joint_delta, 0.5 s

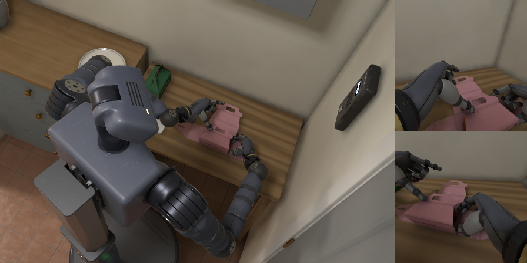R joints 12 23 -19 83 71 -47 -8, 530 -110 18, -9 66 -75, 96 26 11, 34, tips 16 22 124, 23 70 125, 6 71 125, -10 40 66, -21 39 59. L joints 51 31 -96 101 -29 -56 144, 553 4 93, 46 -59 -66, -89 -30 -35, 71, tips 15 12 123, 15 -106 124, 6 -43 74, -10 -41 65, -21 -39 59. Torso joints 769. Base. Camera -218 -401 1448, 42 26 -87, 67 -74 10

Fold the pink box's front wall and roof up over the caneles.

R498498497490496502496498t495500500i500500500m499497500r500500500l500500500 L496496502486498509504499t499500500i500500500m500500500r500500500l500500500 B500500500
